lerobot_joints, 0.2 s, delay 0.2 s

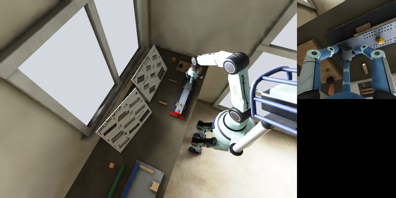R joints 33 21 108 7 44 -76, 373 -251 73, -1 1 -100, 79 62 0, 47, tips 0 -32 146, 27 16 147, -28 16 147. Torso joints 249. Base. Camera 343 646 1238, 23 -42 -88, -90 -43 -3
{"j1.pos": 32.9, "j2.pos": 21.4, "j3.pos": 107.8, "j4.pos": 7.1, "j5.pos": 43.9, "j6.pos": -76.0, "grip.pos": 33, "thumb_x.pos": 0.0, "thumb_y.pos": -31.6, "thumb_z.pos": 146.4, "index_x.pos": 27.4, "index_y.pos": 16.0, "index_z.pos": 146.5, "middle_x.pos": -27.7, "middle_y.pos": 15.9, "middle_z.pos": 146.6, "t1.pos": 248.8, "forward.pos": 0.0, "left.pos": 0.0, "turn_left.pos": 0.0}

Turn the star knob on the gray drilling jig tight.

{"j1.pos": 32.9, "j2.pos": 21.5, "j3.pos": 107.7, "j4.pos": 7.0, "j5.pos": 44.0, "j6.pos": -124.0, "grip.pos": 26, "thumb_x.pos": 0.0, "thumb_y.pos": -26.6, "thumb_z.pos": 146.4, "index_x.pos": 23.4, "index_y.pos": 13.0, "index_z.pos": 146.5, "middle_x.pos": -23.7, "middle_y.pos": 13.9, "middle_z.pos": 146.6, "t1.pos": 248.8, "forward.pos": 0.0, "left.pos": 0.1, "turn_left.pos": 0.0}
